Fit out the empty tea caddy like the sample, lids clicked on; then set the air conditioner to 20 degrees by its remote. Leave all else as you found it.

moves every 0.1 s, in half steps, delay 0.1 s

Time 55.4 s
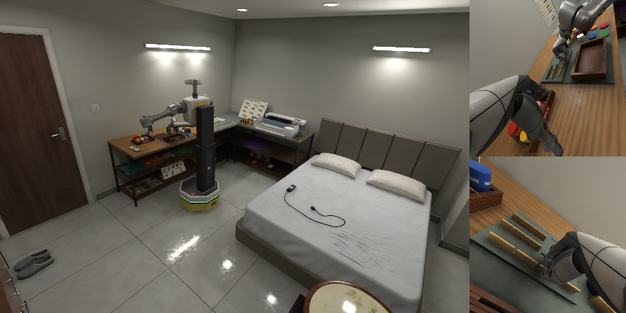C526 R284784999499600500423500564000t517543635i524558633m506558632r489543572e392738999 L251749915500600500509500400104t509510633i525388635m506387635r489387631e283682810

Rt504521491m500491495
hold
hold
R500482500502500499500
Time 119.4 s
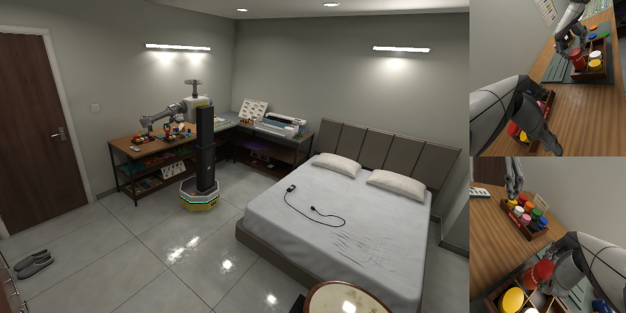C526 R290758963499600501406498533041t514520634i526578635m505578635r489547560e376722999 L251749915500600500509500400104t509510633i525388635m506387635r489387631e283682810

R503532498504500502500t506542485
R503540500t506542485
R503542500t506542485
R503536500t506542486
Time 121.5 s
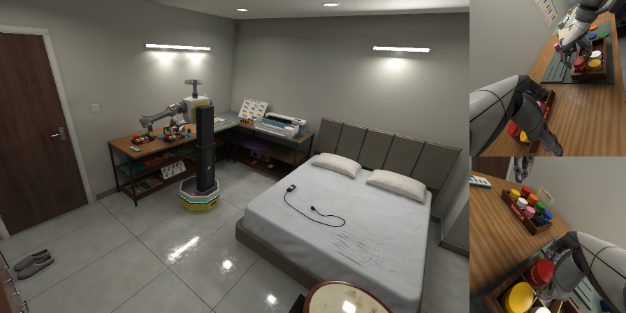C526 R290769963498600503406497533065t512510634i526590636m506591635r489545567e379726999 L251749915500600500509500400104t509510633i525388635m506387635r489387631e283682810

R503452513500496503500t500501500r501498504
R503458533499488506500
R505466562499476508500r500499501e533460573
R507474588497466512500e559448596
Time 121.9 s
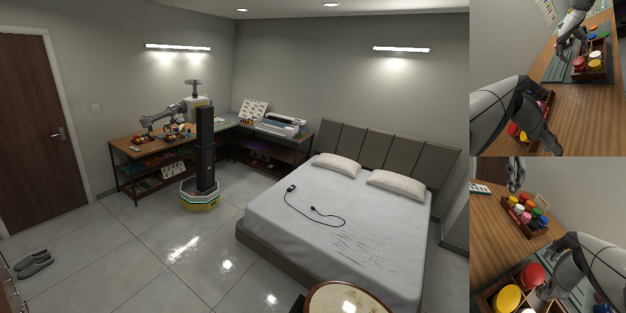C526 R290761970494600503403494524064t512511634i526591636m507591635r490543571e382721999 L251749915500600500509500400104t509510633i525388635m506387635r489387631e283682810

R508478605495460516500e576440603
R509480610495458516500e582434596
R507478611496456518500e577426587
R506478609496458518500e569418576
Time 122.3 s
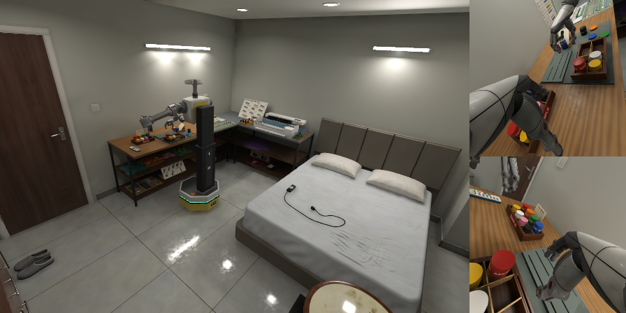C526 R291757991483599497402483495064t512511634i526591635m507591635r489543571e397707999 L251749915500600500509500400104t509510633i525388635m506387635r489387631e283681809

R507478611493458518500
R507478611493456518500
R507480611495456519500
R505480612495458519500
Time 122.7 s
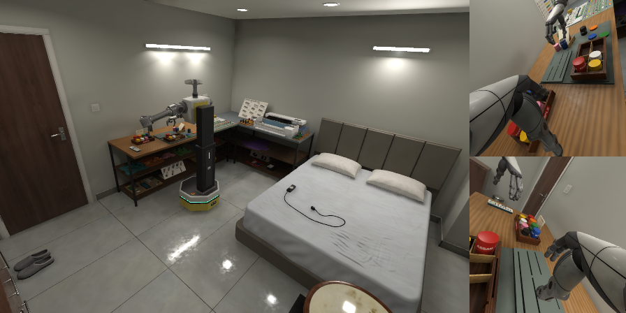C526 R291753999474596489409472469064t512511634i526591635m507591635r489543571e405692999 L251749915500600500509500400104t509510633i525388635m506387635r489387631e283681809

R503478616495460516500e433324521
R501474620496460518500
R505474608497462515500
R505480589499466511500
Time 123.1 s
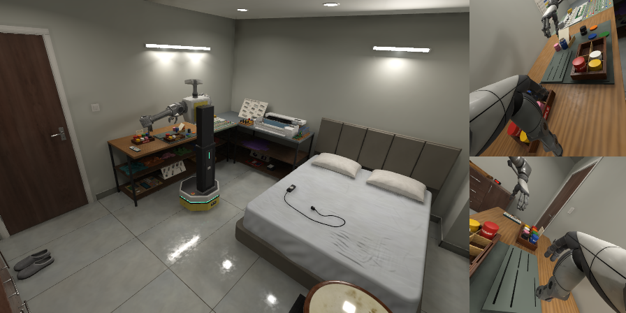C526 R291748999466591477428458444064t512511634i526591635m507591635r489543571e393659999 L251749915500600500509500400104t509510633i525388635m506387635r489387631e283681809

R506488561499476506500
hold
R505498506
hold
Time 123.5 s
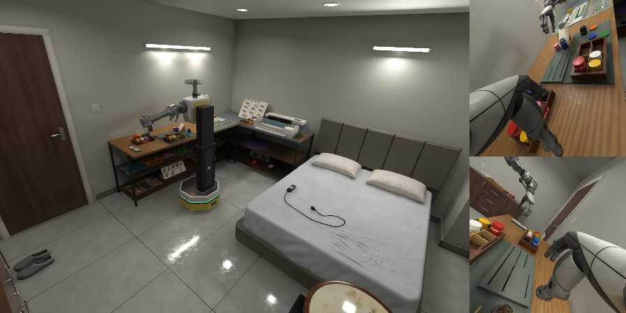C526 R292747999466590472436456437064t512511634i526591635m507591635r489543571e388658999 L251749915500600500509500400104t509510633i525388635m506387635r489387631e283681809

R502498499500500500500
hold
hold
B500497500
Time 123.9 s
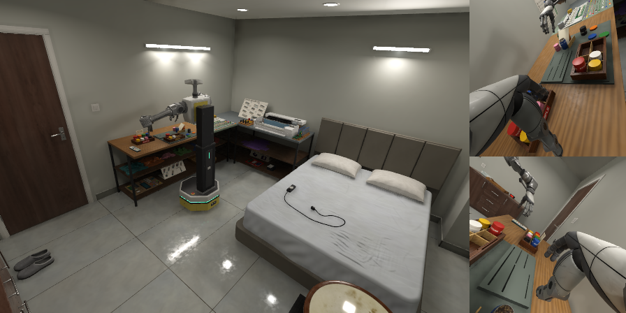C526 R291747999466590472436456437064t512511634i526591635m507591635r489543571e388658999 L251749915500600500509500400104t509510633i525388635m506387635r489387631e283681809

B500487500
R506498501 B500472500
B500458500
B500448500
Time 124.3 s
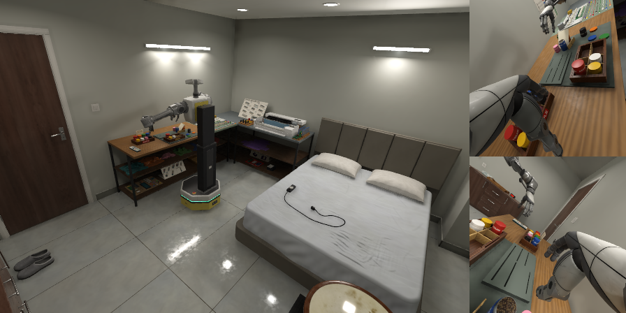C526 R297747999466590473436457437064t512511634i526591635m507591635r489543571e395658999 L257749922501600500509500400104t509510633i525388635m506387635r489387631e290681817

B499441499
B499438499
B500439500
B500445500
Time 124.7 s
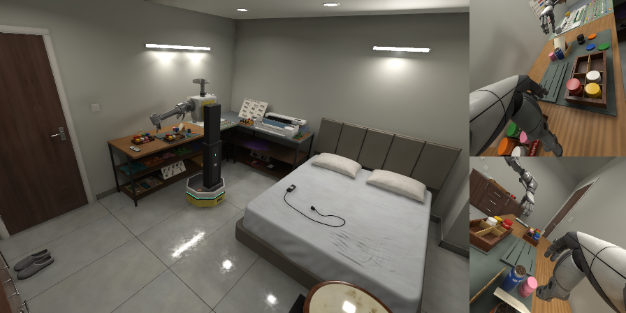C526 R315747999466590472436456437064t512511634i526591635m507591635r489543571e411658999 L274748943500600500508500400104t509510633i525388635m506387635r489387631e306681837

B500454500
B500466500
B500481500
hold
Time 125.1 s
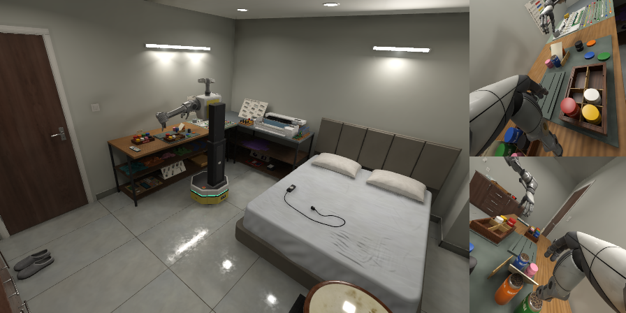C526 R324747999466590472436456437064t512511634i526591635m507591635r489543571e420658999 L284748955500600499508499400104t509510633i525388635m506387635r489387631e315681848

hold
hold
hold
hold
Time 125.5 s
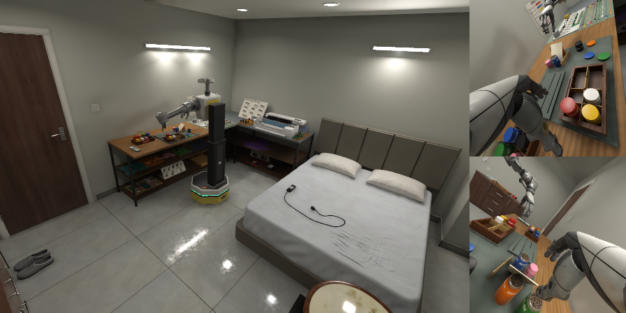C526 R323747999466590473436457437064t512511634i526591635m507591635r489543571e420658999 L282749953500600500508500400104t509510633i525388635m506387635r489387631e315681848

hold
hold
hold
hold
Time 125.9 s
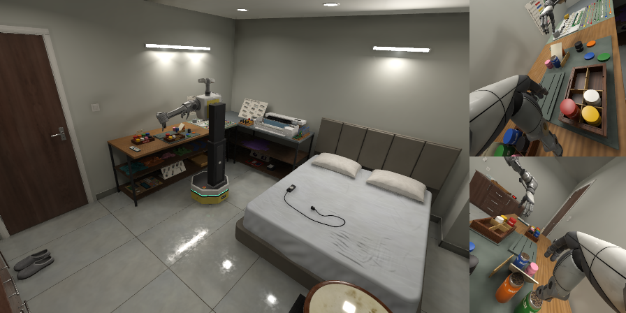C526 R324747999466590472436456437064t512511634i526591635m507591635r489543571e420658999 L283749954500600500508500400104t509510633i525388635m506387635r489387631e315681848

R496508495t501503500i500497500m500496500
R491520492499502498500t501507500i500493500m500493500
R490528490t502510500i500490500m500490500
R490526490t502511500i500489500m500489500
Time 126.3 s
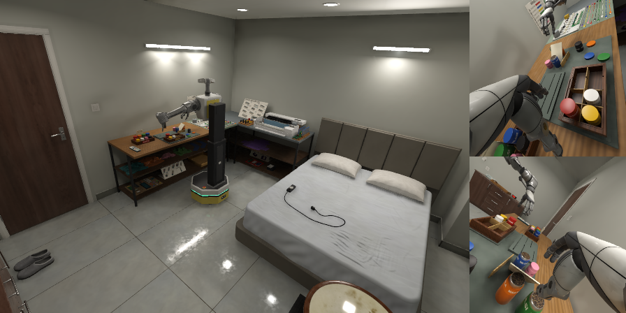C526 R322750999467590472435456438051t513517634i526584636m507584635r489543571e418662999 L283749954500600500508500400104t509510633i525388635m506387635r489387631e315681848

R489526489500502500500t502510500i500489500m500489500
R489526489499502498500t501509500i500489500m500489500
R489526489t501509500i500494500m500495500
R490522490500502500500t500502500i500494500m500495500
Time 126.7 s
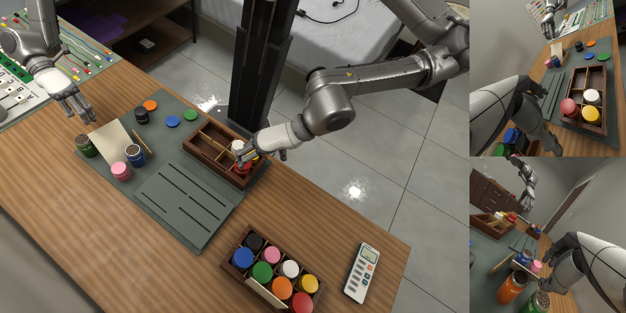C559 R409654373530590469565457437026t515529634i526571636m506571635r489543571e390565468 L535646344500600500599500514104t509510633i525388635m506387635r489387631e639579382

R507514495t500503500
R503504501t500501500i500498500m500499500
Rt501509498i499496498m500496498r500500499
R499496503500500500500t500501500i500500499m500499500r500500501
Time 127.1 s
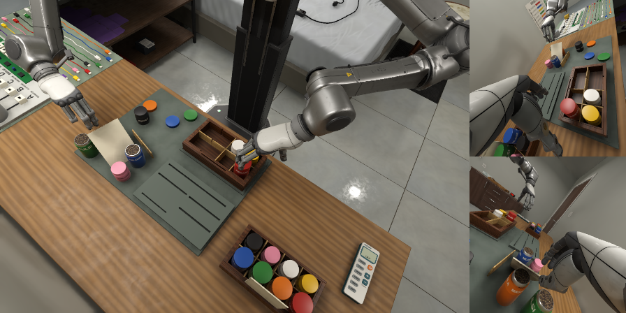C559 R410656372530590468564457437019t516532634i525567635m506569635r489543571e390566467 L535646344500600500599500514104t509510633i525388635m506387635r489387631e639579382

R499498503t500502500i500499500m500498500r500501500
Rt500506498i500497500m500497499r500501498 L499498503
Rt500499500i500502501m501500500r499500500
Ri500502501m500502501r500499501
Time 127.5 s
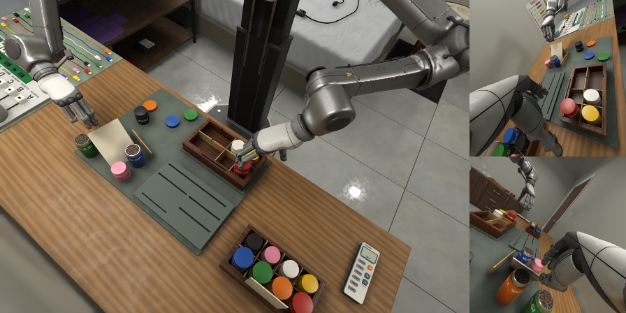C559 R410656372530590469564457437012t516537633i525565635m506566634r489544570e391566467 L535646344500600500599500514104t509510633i525388635m506387635r489387631e639579382

Rm500503501
R499498506t500498501
hold
hold
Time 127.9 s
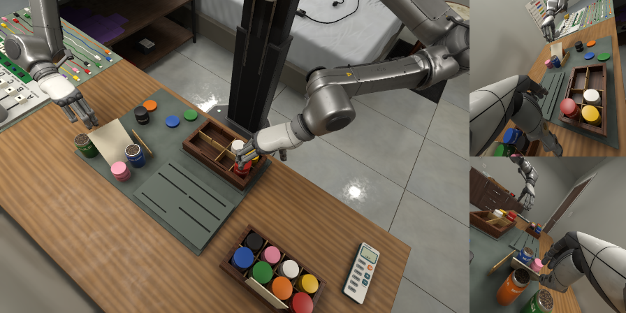C559 R410656373530590469564457437019t516533634i525568636m507568635r489543571e390566468 L535646344500600500599500514104t509510633i525388635m506387635r489387631e639579382

hold
R503510498502502499500
R507522495501502497500
R510528493
R510526493
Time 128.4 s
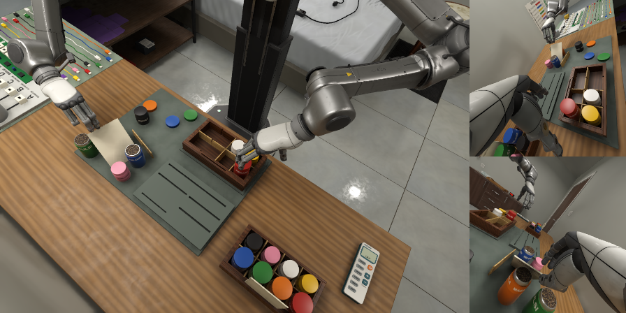C559 R411660371531590469563456436019t516533634i525568636m507568635r489543571e392570466 L535646344500600500599500514104t509510633i525388635m506387635r489387631e639579382

R510526493500502500500
R508524494
R506514498
hold
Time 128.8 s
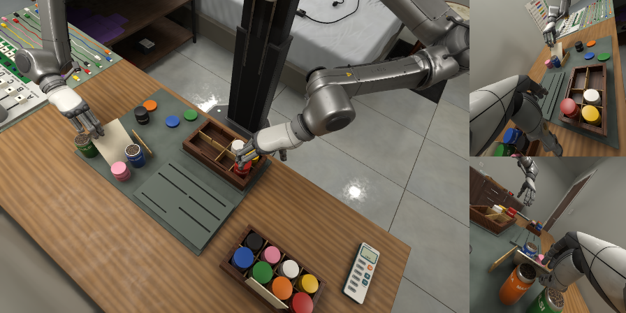C559 R412665369531590469563456436019t516533634i525568636m507568635r489543571e395575464 L535646344500600500599500514104t509510633i525388635m506387635r489387631e639579382

hold
hold
R499498503t501508500i500496500m500495500
Rt502511499i499491497m500492497
Rt502512499i499491497m500492497
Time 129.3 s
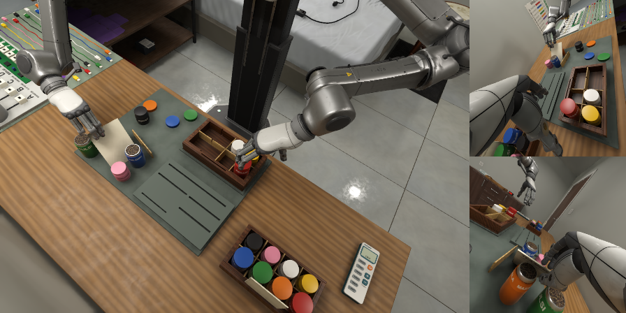C559 R412665369530590469563456436009t517539634i525564635m507564635r489543571e395575464 L535646344500600500599500514104t509510633i525388635m506387635r489387631e639579382

Rt502510498i499491497m499492496
Rt501507498i499494498m499493497
Rt502511496i499494498m499493497
Rt503516495i499493498m500493498
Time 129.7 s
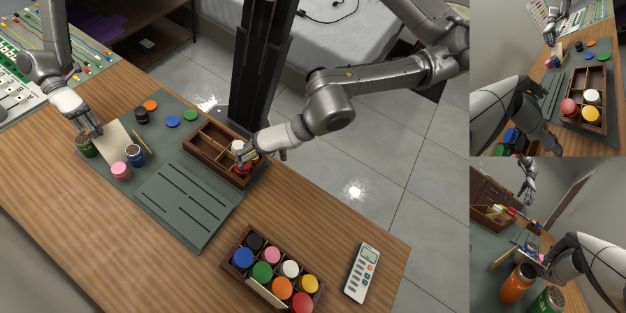C559 R412665369531590469563456436000t517543634i525559633m506558632r489543571e395575464 L535646344500600500599500514104t509510633i525388635m506387635r489387631e639579382

Rt504518494m500493497
Rt504519492i499492497m500492496
Rt504521491i498491496m500491495
Rt505522490
hold
R502496503
R507486500
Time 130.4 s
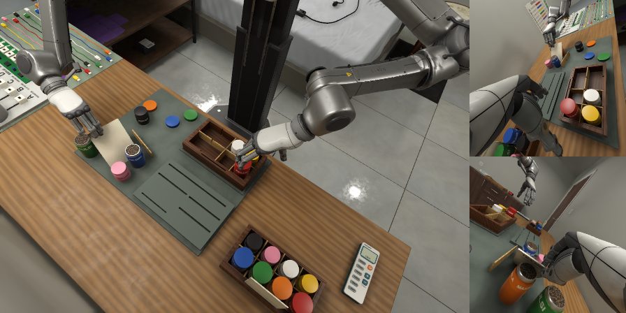C559 R412665369531590469563456436000t518545634i524559634m507558633r489543571e394575464 L535646344500600500599500514104t509510633i525388635m506387635r489387631e639579382

R513474494
R513462494e497470492
R511452498e493464493
R503438501e488454501
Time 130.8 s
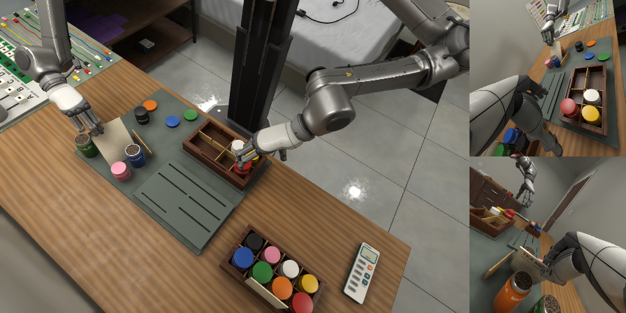C559 R415658368530590469563456436000t518546633i525560634m507558632r489543571e393569464 L535646344500600500599500514104t509510633i525388635m506387635r489387631e639579382

R501428504e486446505
R499418506
R497416507
R497424517502502499500
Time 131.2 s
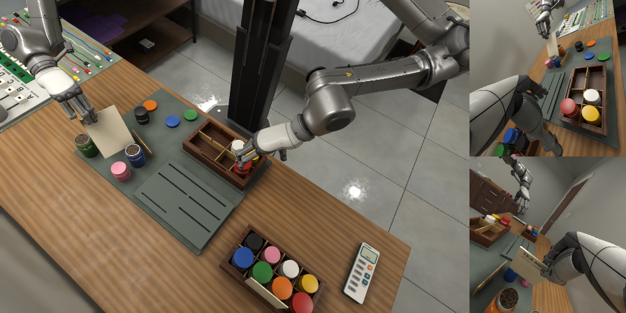C559 R415642368530590468563456436000t518546633i525560634m507558632r489543571e389556467 L535646344500600500599500514104t509510633i525388635m506387635r489387631e639579382

R493440532506508501500
R485464559509516503500
R477482584513524505500
R474494600517528508500
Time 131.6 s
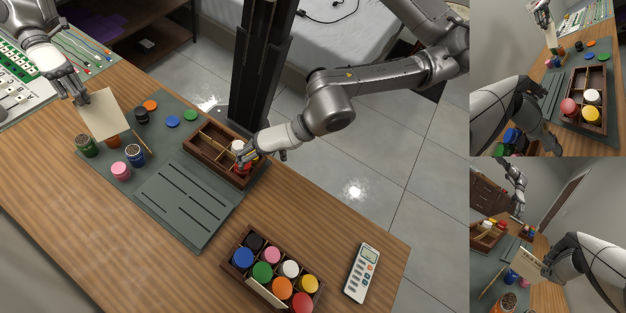C559 R411634379524593471556462426000t518546633i525560634m507558632r489543571e383545481 L535646344500600500599500514104t509510633i525388635m506387635r489387631e639579382

R474496607520530508500
R474498607519530506500
R473498606519530506500
R475500605520530508500
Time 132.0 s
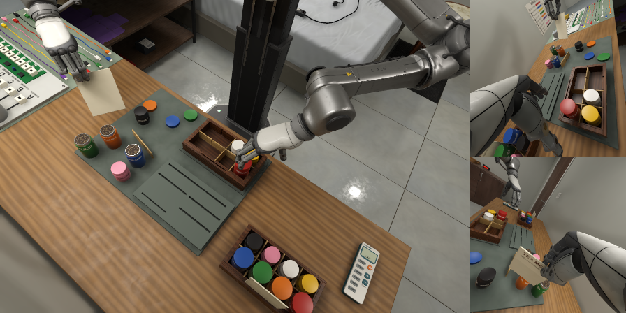C559 R405634401513597480540476411000t518546633i525560634m507558632r489543571e379541504 L535646344500600500599500514104t509510633i525388635m506387635r489387631e639579382

R475498605520530508500
R473500606520530508500
R474498603520530508500
R477500594517528508500
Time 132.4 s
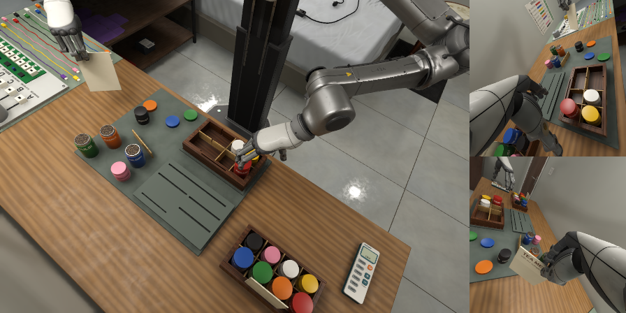C559 R399634423504600492519491402000t518546633i525560634m507558632r489543571e379539525 L535646344500600500599500514104t509510633i525388635m506387635r489387631e639579382

R481502581515524507500
R485510556511516505500
R494518531507508503500
R498514511
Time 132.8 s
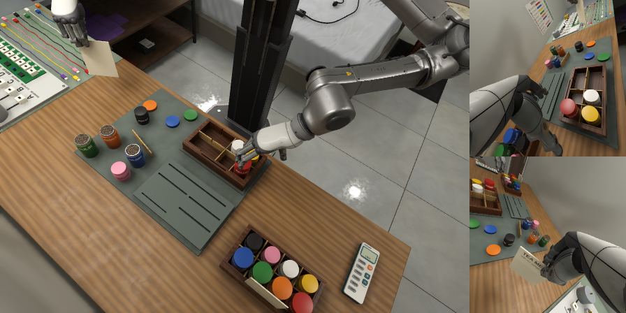C559 R396636436500600499507499400000t518546633i525560634m507558632r489543571e381538535 L535646345500600500599500514104t509510633i525388635m506387635r489387631e639579382

hold
hold
hold
hold
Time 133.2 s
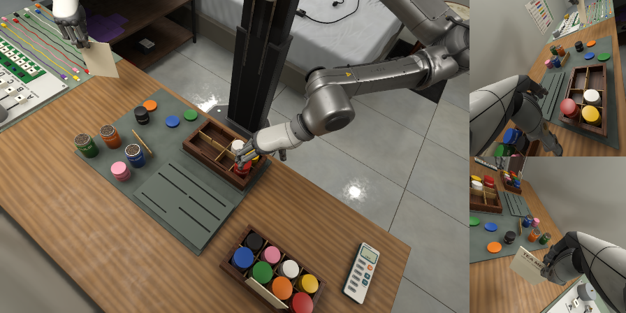C559 R396636436500600500507500400000t518546633i525560634m507558632r489543571e381539535 L535646344500600500599500514104t509510633i525388635m506387635r489387631e639579382

hold
R503500501
hold
hold
hold
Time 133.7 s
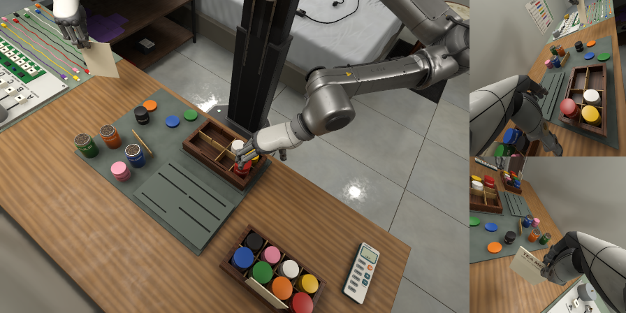C559 R396637436500600500507500400000t518546633i525560634m507558632r489543571e381539534 L535646344500600500599500514104t509510633i525388635m506387635r489387631e639579382

hold
Lr500509501
Lr499540495
Li501500500r500566467
Lr500556446
Lr502527452
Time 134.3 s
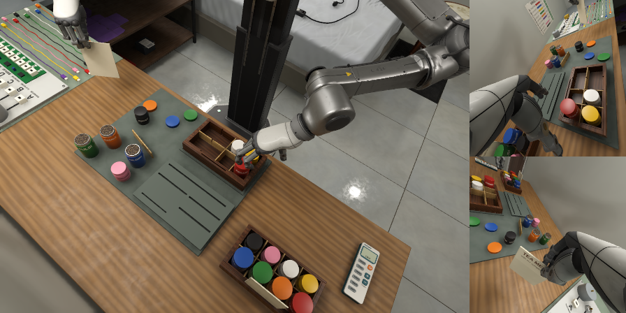C559 R396637436500600500507500400000t518546633i525560634m507558632r489543571e381539534 L535646344500600500599500514104t509510633i525388635m506387635r487430624e639579382

Lr501505475
Lr501500490
Lr500499494
L487500506500498500500t501495501i500504501m500503500
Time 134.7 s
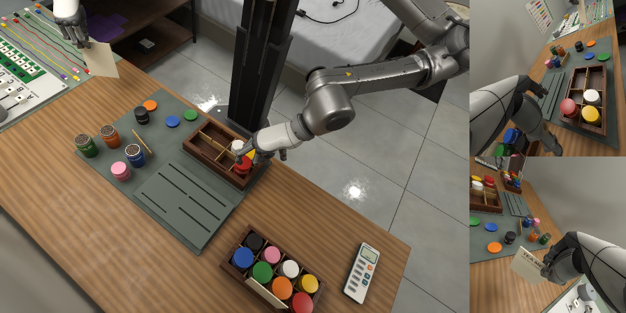C559 R396637436500600500507500400000t518546633i525560634m507558632r489543571e381539534 L535646344500600500599500514104t509510633i526388635m506387635r489457574e639579382

L464504515500494500500t501491501i500508501m500507500r500500499
L437510524500490500500t502489500i500510500m500510500
L415514532500486500500t502490500i500510500m500511500
L403516535498482501500t502491500i500509499m500511500
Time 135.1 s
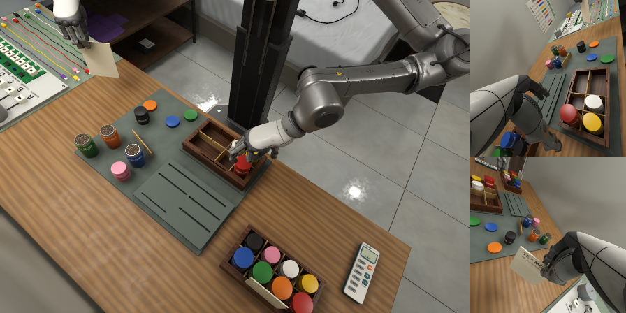C559 R396637436500600500507500400000t518546633i525560634m507558632r489543571e381539534 L526648348500600501598500519087t510500634i526398636m506396635r489457572e631591380

L400516538498482501500t502490500i500510500m500511500
L399516540498482501500t502489500i500510500m500511500
L399516540498482501500t502489500i500511500m500511500
L401518539498484501500t502490500i500511500m500511500
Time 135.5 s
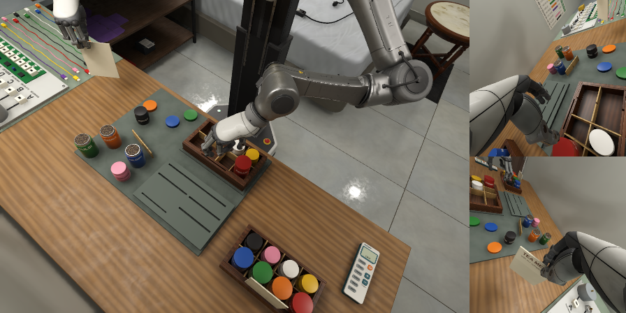C559 R396637436500600500507500400000t518546633i525560634m507558632r489543571e381539534 L505652355500600501595500532061t512487634i526410636m506410635r489457572e612611380

L400518538500484500500t502491500i500511500m500511500
L400516538500482500500t501491500i500511500m500511500
L401516539498482501500t501491500i500511500m500511500
L402516538497484499500t501491500i500506500m500511500
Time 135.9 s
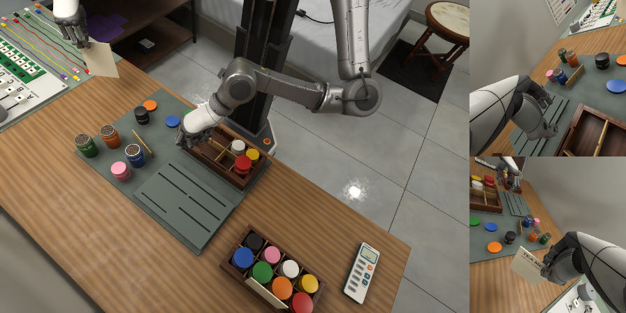C559 R396637436500600500507500400000t518546633i525560634m507558632r489543571e381539534 L483655362500600501590499543036t514476634i526424636m506424635r489457572e590624382

L402518538497484499500t501492500i500506500m500505500
L401516536498482501500t500497500i500504500m500504500
L401516536498482501500t500497500
L402518538498484501500i500502499m500503499
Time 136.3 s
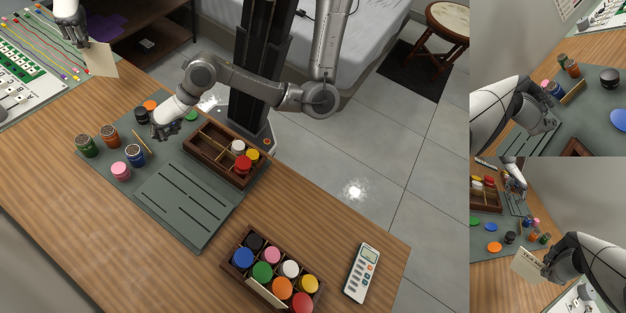C559 R395637436500600500507500400000t518546633i525560634m507558632r489543571e381539535 L462659370500600500584499554020t516468634i526432636m506432635r489457572e566631388

L404518537498484501500t501492498i499505499m500505498r500500498
L413518533498484501500t500499500i500501500m500499500r500500499
L429518527498486501500i500499501r500500501e423494522
L452526518499492503500r500500501e453484498
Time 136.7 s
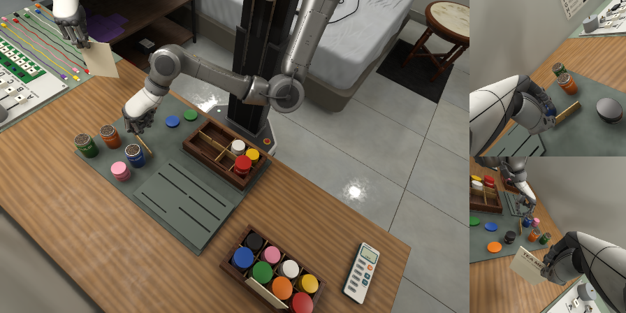C559 R395637436500600500507500400000t518546633i525560634m507558632r489543571e381539535 L442663377501600500577499564013t516464633i525435635m506435635r489457570e547633395

L478538508501496502500e482488491
L497536502e497496495
hold
L504504499
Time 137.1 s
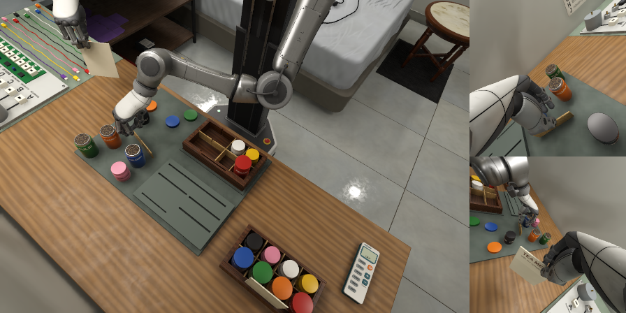C559 R396637436500600500507500400000t518546633i525560634m507558632r489543571e381539534 L437669379501600500575499566017t516466634i525433636m506433635r489457571e545631394

hold
hold
L503498501
hold
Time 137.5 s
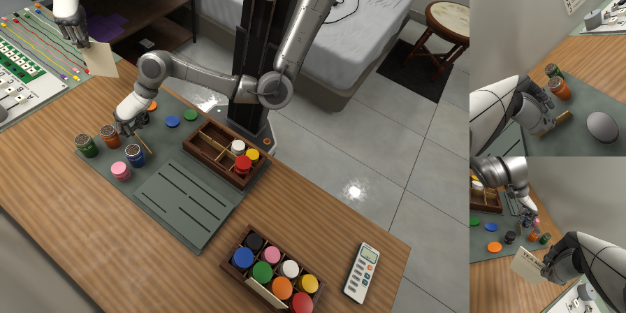C559 R395637436500600500507500400000t518546633i525560634m507558632r489543571e381539535 L437670379500600500575500566017t516466634i525433636m506433635r489457571e545631394

L504498499
hold
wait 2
L503520498498500501500
L505540497
